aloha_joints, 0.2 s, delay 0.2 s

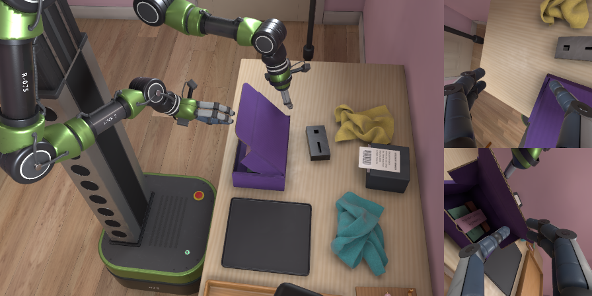R joints -58 -32 112 -23 -51 78, 361 -45 234, 95 5 -31, 31 -35 88, 26, tips 0 -22 146, 12 21 147, -12 21 147. L joints -17 3 88 7 -75 110, 517 148 177, 17 48 -86, 19 -87 -45, 107, tips 0 63 145, 12 -62 147, -12 -62 146. Torso joints 838. Base. Camera 546 -830 1175, -16 58 -80, 99 15 -9
[-0.297, 0.060, 1.544, 0.119, -1.303, 1.917, 0.85, 0.000, 0.063, 0.145, 0.012, -0.062, 0.147, -0.012, -0.062, 0.146, -1.004, -0.552, 1.954, -0.408, -0.883, 1.354, 0.21, 0.000, -0.022, 0.146, 0.012, 0.021, 0.147, -0.012, 0.021, 0.147, 0.838, 0.000, 0.000, 0.000]

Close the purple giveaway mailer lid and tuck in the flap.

[-0.516, 0.362, 1.022, -0.027, -1.217, 2.322, 0.86, 0.000, 0.063, 0.145, 0.012, -0.062, 0.147, -0.012, -0.062, 0.147, -1.118, -0.431, 1.924, -0.550, -1.211, 1.286, 0.21, 0.000, -0.023, 0.146, 0.012, 0.021, 0.147, -0.012, 0.021, 0.147, 0.838, 0.000, 0.000, 0.000]
